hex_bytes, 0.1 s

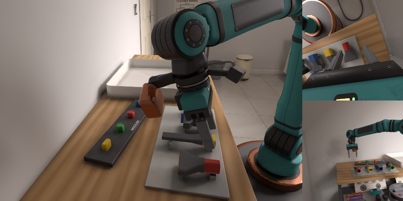R 129 276 374, 34 93 -9, -30 2 -95, 62. Camera 460, -1 46 89, 100 1 0

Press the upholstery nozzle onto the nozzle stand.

7857988BD82888B7C5703
